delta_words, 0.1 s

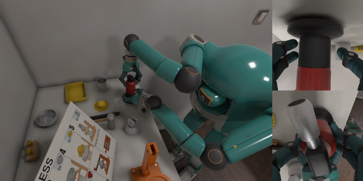R 0 540 639, 0 100 0, 86 0 51, 44, tips 0 -30 145, 12 30 146, -12 31 146. L 1 622 632, -46 51 73, -85 0 -53, 65, tips 0 42 145, 12 -41 147, -12 -41 147. Camera 666, 4 68 73, 100 -6 0

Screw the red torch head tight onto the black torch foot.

R up 2 ccw 26 close 15t500531488i500477493m500474492 L right 0 open 1t500500500i500499500m500500500
